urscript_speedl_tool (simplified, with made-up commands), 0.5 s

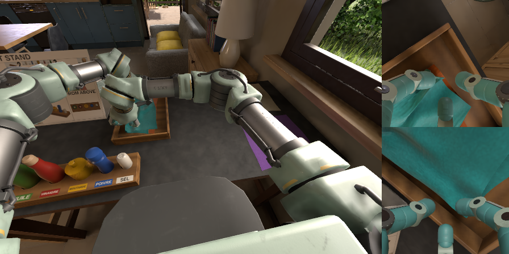R -266 413 403, -35 86 39, 1 42 -91, 27, tips 0 -21 147, 18 11 147, -18 11 147. L -301 415 614, -18 84 52, -8 -54 84, 26, tips 0 21 147, 18 -11 147, -18 -10 146. Base. Head -10 48. Camera 484, 0 75 66, 100 0 0

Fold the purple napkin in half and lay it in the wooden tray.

right: speedl(in_tool([0.051, -0.006, -0.086, -0.11, 0.12, -0.05]), a=5)
right: rq_move(208)
right: set_thumb([0.000, 0.000, 0.000])
right: set_index([0.000, 0.000, 0.000])
right: set_middle([0.000, 0.000, 0.000])
left: speedl(in_tool([-0.026, 0.016, -0.066, 0.04, -0.09, -0.06]), a=5)
left: rq_move(207)
left: set_thumb([0.000, 0.000, 0.000])
left: set_index([0.000, 0.000, 0.000])
left: set_middle([0.000, 0.000, 0.000])
set_base([0.000, 0.000, 0.000])
set_head([0.00, 0.00])
